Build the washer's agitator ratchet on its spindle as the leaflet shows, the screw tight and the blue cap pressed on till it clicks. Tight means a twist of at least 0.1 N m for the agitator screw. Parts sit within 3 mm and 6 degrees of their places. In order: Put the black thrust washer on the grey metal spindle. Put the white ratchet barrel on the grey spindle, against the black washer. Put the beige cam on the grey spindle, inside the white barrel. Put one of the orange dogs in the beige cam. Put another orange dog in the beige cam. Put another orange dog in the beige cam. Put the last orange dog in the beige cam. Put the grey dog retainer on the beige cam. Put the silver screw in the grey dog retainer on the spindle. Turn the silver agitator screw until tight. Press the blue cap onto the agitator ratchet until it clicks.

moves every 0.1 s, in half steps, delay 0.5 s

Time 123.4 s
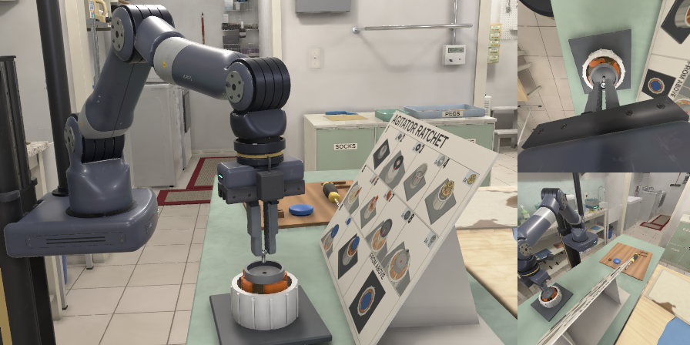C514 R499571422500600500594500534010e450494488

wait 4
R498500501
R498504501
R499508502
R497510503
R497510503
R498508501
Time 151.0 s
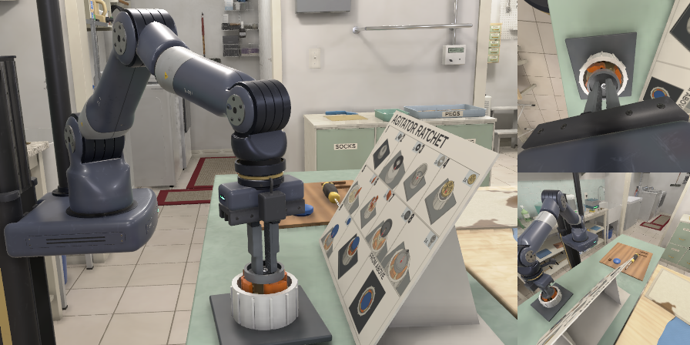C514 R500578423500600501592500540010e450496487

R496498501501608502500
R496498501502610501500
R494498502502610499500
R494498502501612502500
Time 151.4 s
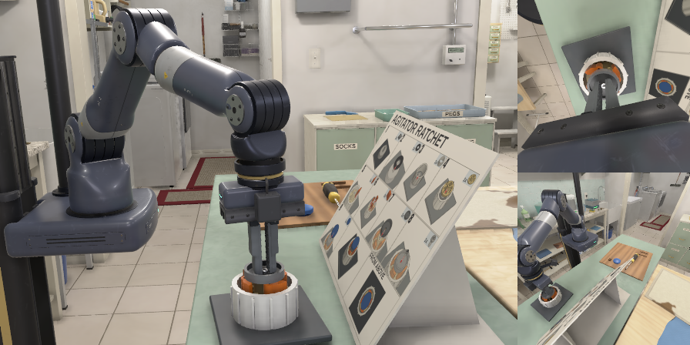C514 R500578423500600500599499515009e450496487

R494498502501612502500
R494498502502610501500
R494498502502608501500
R494498502502610501500
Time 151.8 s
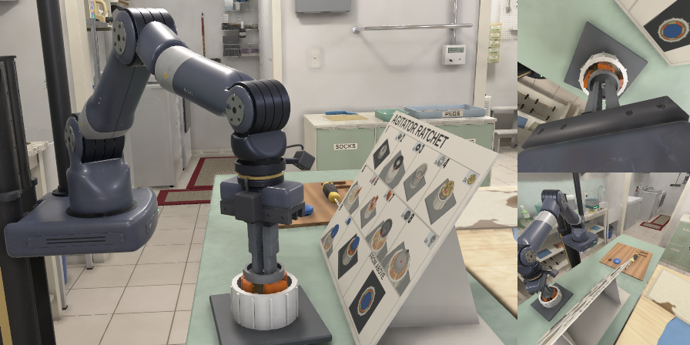C514 R500578423501600500579500438009e450495487

R494498502502610501500
R494498502502608501500
R494498502502608499500
R494498502502610499500
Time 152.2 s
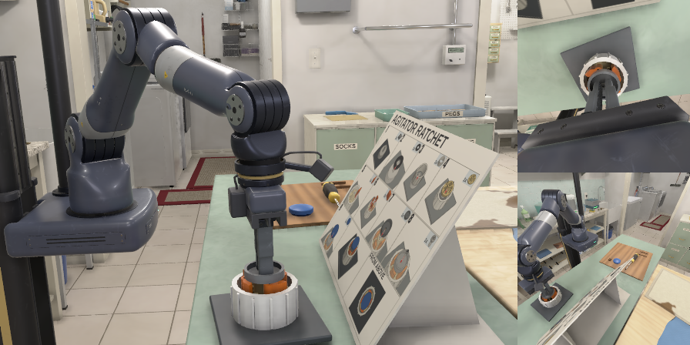C514 R500578422501600500507500400009e450495487

R495498504502610501500
R495498504502610501500
R495498504502610501500
R495498504502610501500
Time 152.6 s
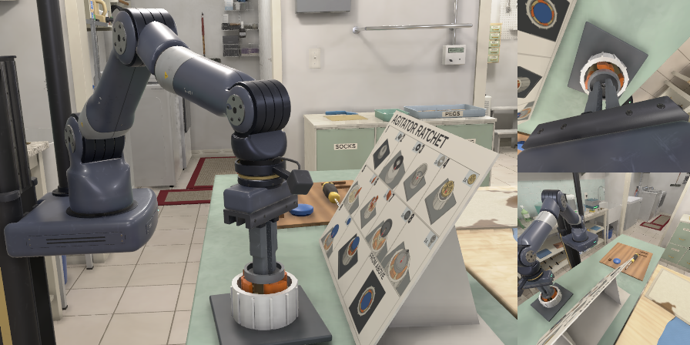C514 R500578422500600500431500427009e450495487

R495498504502610499500
R495498504500610500500
R497498503502610501500
R497496503502608501500
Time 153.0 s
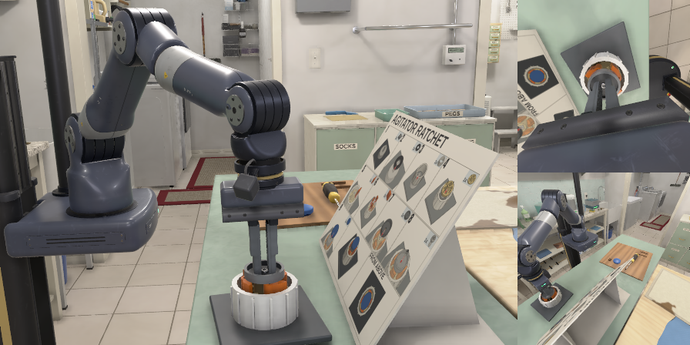C514 R500578422500600500400500501009e450495487

R497496503502608499500
R496496501500610500500
R496496501501608502500
R496496501502610501500
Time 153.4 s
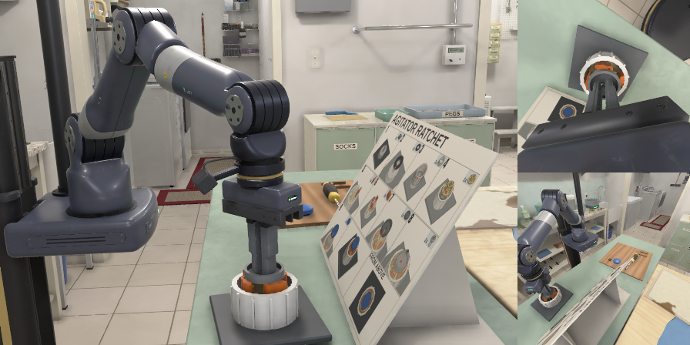C514 R499578422501600500434501575009e450495487

R496496501502598499500
R496496501500560500500
hold
hold
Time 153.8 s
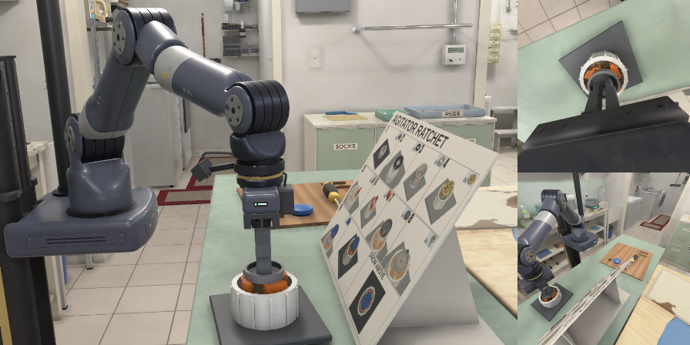C514 R499578422501600500510500599009e450495487

R496496501501500502515
R496496501500500500507
hold
R499498502498470501500
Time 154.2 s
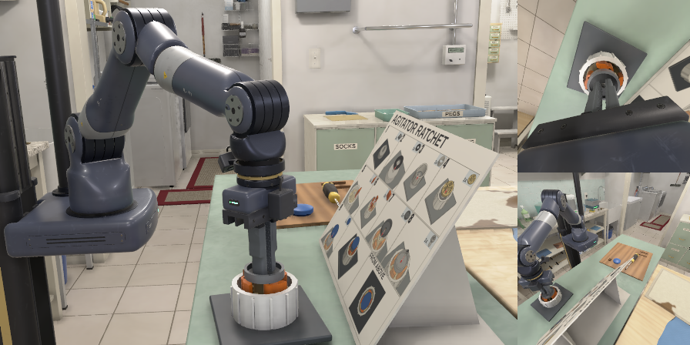C514 R499578423501600500562499578009e450495487

R499500502498426501500
R499498502498400501500
R498498501500394500500
R501498502500394500500
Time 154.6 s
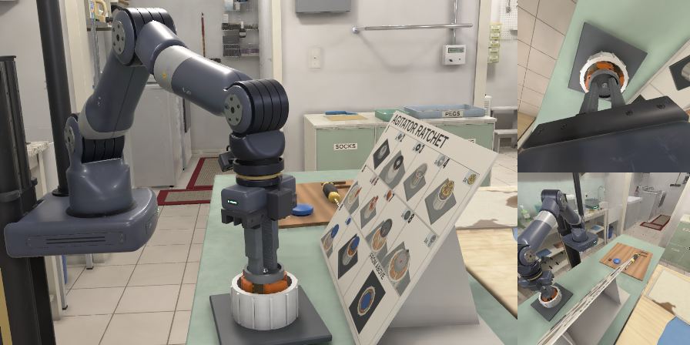C514 R499578422501600500563499578017e450495487

R501500502500392500500
R499498502498394499500
R498498501498394499500
R498498501500392500500
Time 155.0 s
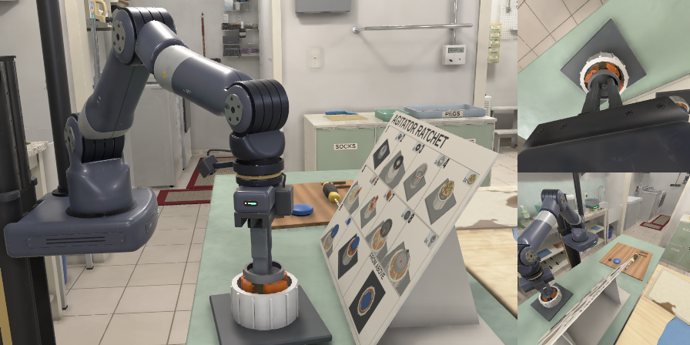C514 R499578423500600500511500599016e450495487

R499500502500392500500
R498498501498392499500
R498496501498390499500
R499498502500394500500
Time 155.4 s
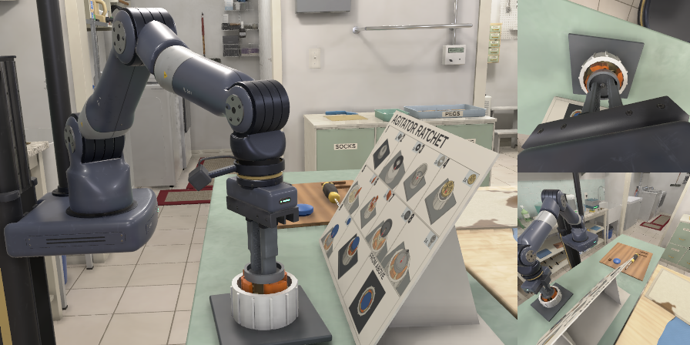C514 R499578423500600500435500576016e450495487

R499500502500392500500
R499498502498392501500
R498498501498394501500
R501498502498392501500
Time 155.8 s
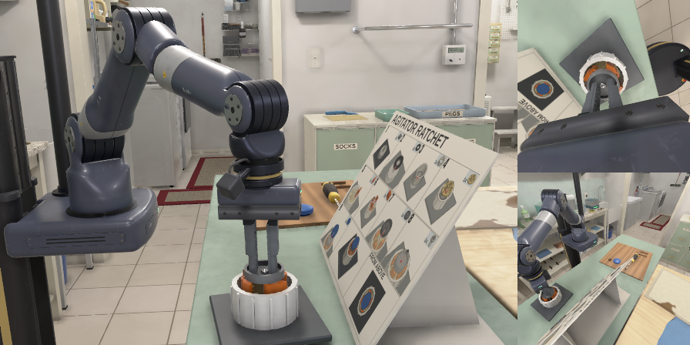C514 R499578422501600500400501504016e450495487

R500498500498394501500
R499498502500394500500
R499498502500392500500
R498498501498392499500
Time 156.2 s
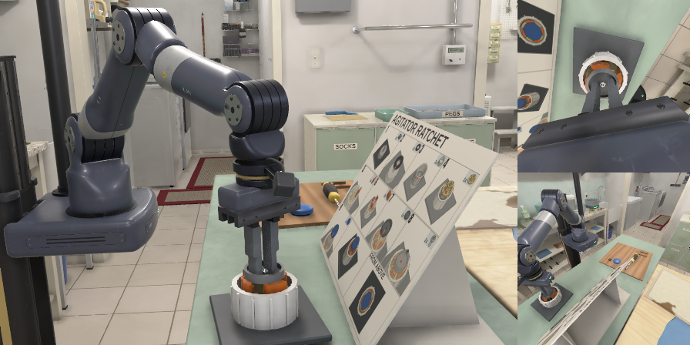C514 R499578423500600500430500429016e450495487

R498498501498392499500
R499498502500394500500
R499500502500392500500
R500500500498392499500
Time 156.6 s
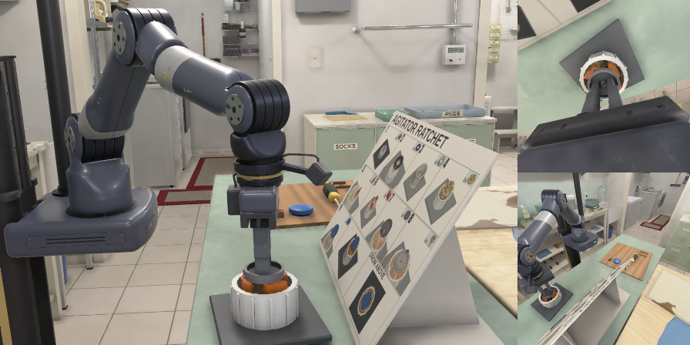C514 R499578423500600501503501400016e450495487

R498498501498392499500
R499496502500422500500
R499498502500464500500
hold
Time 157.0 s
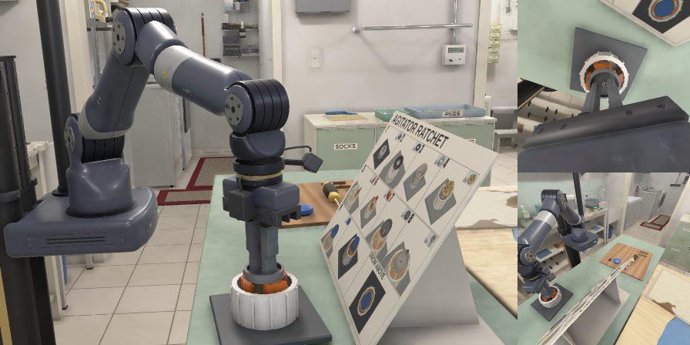C514 R499578423500600501575500434016e450495487

R498502501
R498504501
R499502502
hold
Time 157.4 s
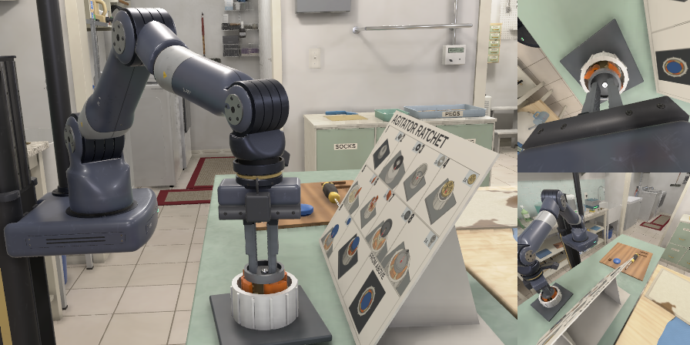C514 R499578423500600501600500495016e450495487

hold
hold
R501498502
R501496502500500500484
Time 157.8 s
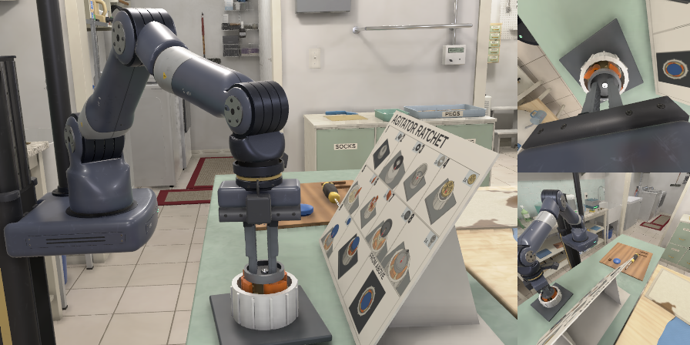C514 R499579422500600500600500495016e450495487

R498496501
R498496501
hold
R496496501500508500500
R496496501500546500500
R496496501500586500500
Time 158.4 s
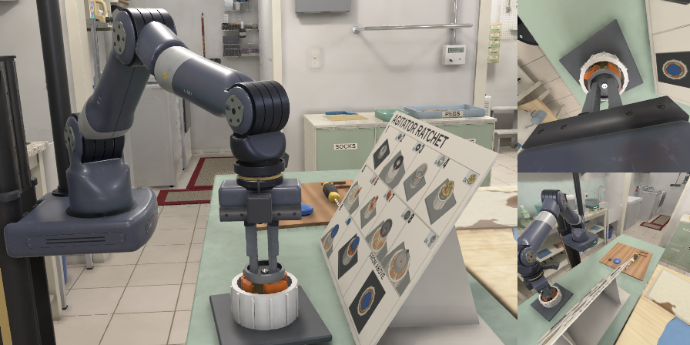C514 R499579423500600500600500495012e450495487

R496496501501604502500
R494496502502608501500
R494496502502610499500
R494496502502610501500
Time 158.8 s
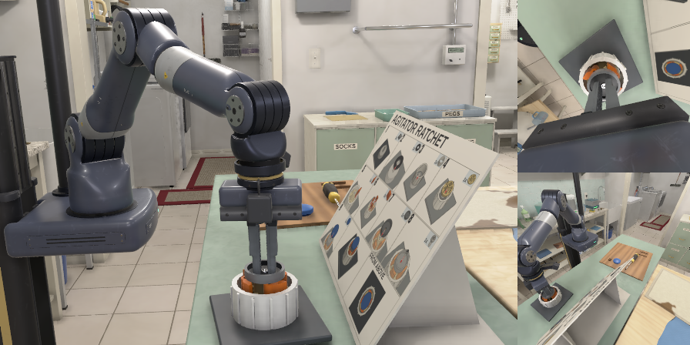C514 R500579423501600500599499488010e450495487

R494496502502610501500
R494496502502610501500
R494496502502608501500
R494496502502608501500
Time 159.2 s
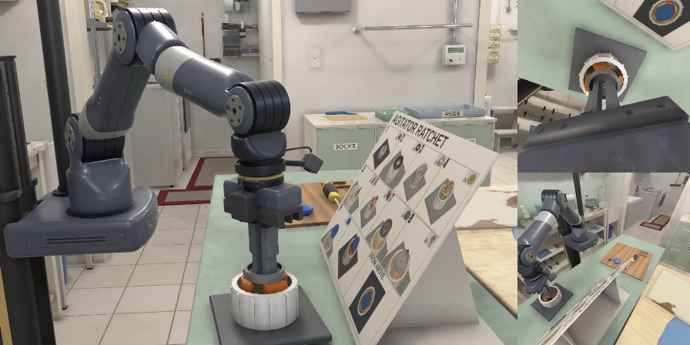C514 R500579423501600500563500422010e450495487

R494496502502610501500
R494496502502608501500
R494496502502610501500
R494496502501604502500
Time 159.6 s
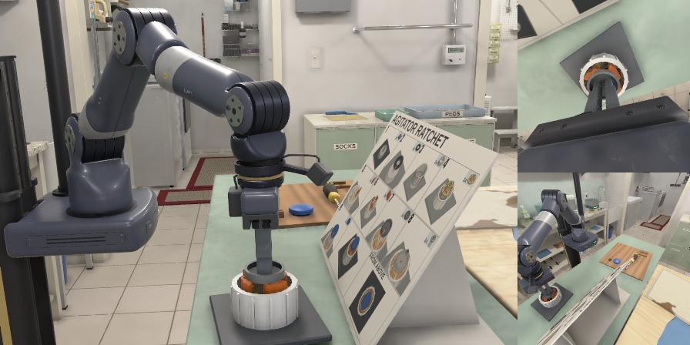C514 R500579422501600500486500401010e450495487

R496498501500580500500
R498498501500462500500
hold
hold
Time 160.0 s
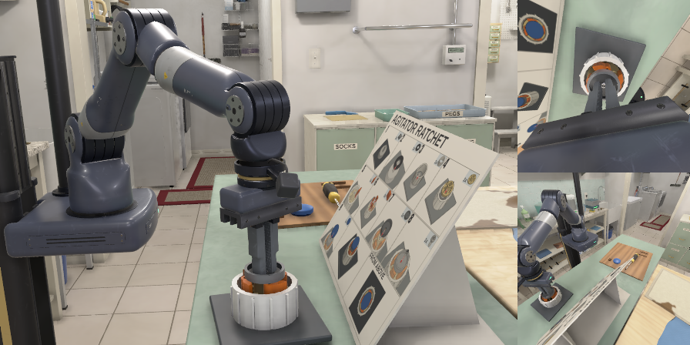C514 R500579422500600500418501442009e450496487

hold
hold
R498498501500512500500
R498498501500524500500
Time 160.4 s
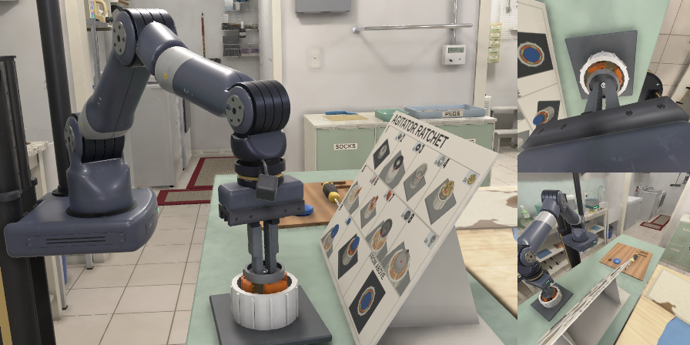C514 R500579423500600501411501454009e450496487

R498498501500528500500
R498500501500528500500
R498500501500528500500
R499500502500528500500
R499500502500528500500
